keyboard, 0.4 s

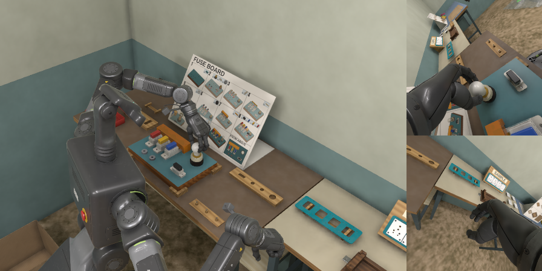R 195 1100 822, 0 100 0, 88 0 48, 28, tips 15 25 125, 24 68 125, 7 68 125, -10 41 66, -21 39 59. L -16 1144 1387, 0 100 0, -66 0 75, 35, tips 16 -22 124, 24 -72 125, 6 -72 125, -10 -42 56, -22 -42 51. Base. Camera 1272, 1 62 79, 100 -1 0

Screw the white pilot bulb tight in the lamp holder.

L> x15 thumb -1 0 -1 middle 0 -1 0
